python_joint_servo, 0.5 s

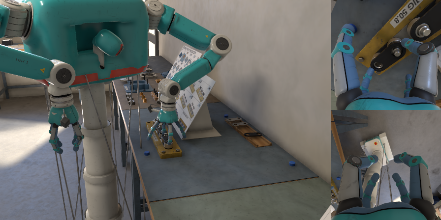R joints 73 64 -98 134 68 -67 -116, 293 -238 201, -1 -1 -100, -90 -43 1, 44, tips 0 -29 123, 29 0 123, 0 29 123, -29 0 123. L joints 47 51 -102 126 -142 64 -108, 202 217 56, -3 -5 -100, -90 44 0, 78, tips 0 46 123, 76 0 122, 0 -46 123, -78 0 121. Torso joints 668. Base. Camera 1090 -533 597, -72 60 -34, 64 76 -1
right.servo_j([1.277, 1.109, -1.717, 2.331, 1.186, -1.162, -2.026])
right.gripper.move(0.044)
right.move_thumb(0.000, -0.029, 0.123)
right.move_index(0.029, 0.000, 0.123)
right.move_middle(0.000, 0.029, 0.123)
right.move_ring(-0.029, 0.000, 0.123)
left.servo_j([0.816, 0.898, -1.787, 2.195, -2.485, 1.121, -1.880])
left.gripper.move(0.078)
left.move_thumb(0.000, 0.046, 0.123)
left.move_index(0.076, 0.000, 0.122)
left.move_middle(0.000, -0.046, 0.123)
left.move_ring(-0.078, 0.000, 0.121)
torso.move(0.668)
base.move(0.000, 0.000, 0.000)

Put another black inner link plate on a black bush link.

right.move_index(0.028, 0.000, 0.123)
left.servo_j([0.816, 0.866, -1.794, 2.196, -2.507, 1.192, -1.846])
left.gripper.move(0.063)
left.move_thumb(0.000, 0.020, 0.117)
left.move_middle(0.000, -0.009, 0.112)
